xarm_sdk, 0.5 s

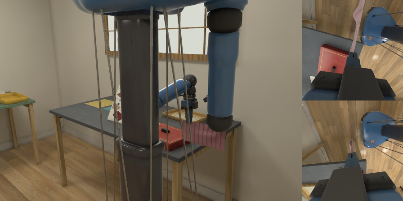R 399 -88 196, 0 1 -100, -100 0 0, 2. L 399 88 196, -1 -1 -100, -100 0 1, 2. Base. Camera -777 -568 654, 76 60 -25, 61 -79 -2
right.set_servo_cartesian([399.4, -88.0, 196.1, 179.8, 0.3, -90.1])
right.set_gripper_position(18)
left.set_servo_cartesian([398.8, 87.6, 196.3, 179.6, -0.4, -90.0])
left.set_gripper_position(18)
base.move(0.0, 0.0, 0.0)

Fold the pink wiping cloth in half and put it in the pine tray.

right.set_servo_cartesian([399.3, -87.5, 196.0, 179.9, 0.2, -90.0])
right.set_gripper_position(3)
left.set_servo_cartesian([398.8, 88.4, 196.5, 179.7, -0.3, -90.0])
left.set_gripper_position(0)
base.move(13.7, -28.0, 4.1)
